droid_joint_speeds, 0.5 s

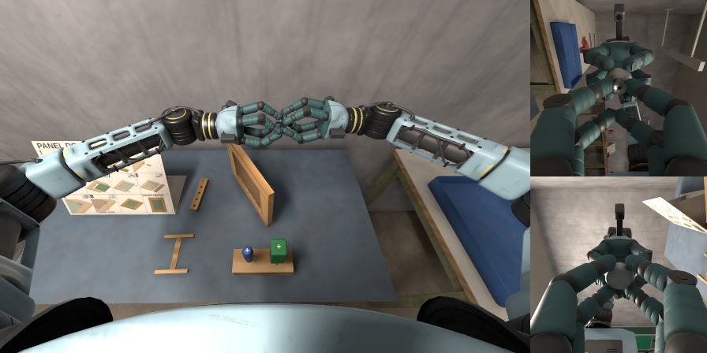R joints 74 56 -85 96 -3 50 -101, 490 -54 427, -1 100 1, 0 1 -100, 8, tips 19 -10 132, 19 15 131, -19 15 131, -19 -12 131. L joints 69 47 -79 101 -12 37 -94, 472 -28 426, 0 -100 -1, 0 -1 100, 8, tips 19 13 130, 19 -12 131, -19 -9 129, -19 2 128. Torso joints 831. Base. Head 0 55. Camera 126 -1 720, 57 0 -82, 0 -100 0

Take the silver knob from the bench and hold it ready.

[0.00, 0.00, 0.00, 0.00, 0.00, 0.00, 0.00, 1.00, 0.000, 0.017, -0.009, 0.000, -0.020, -0.010, 0.000, -0.020, -0.010, 0.000, 0.020, -0.011, 0.00, 0.00, 0.00, 0.00, 0.00, 0.00, 0.00, 1.00, 0.000, 0.000, 0.000, 0.000, 0.000, 0.000, 0.000, 0.000, 0.000, 0.000, 0.000, 0.000, 0.000, 0.000, 0.000, 0.000, 0.00, 0.00]
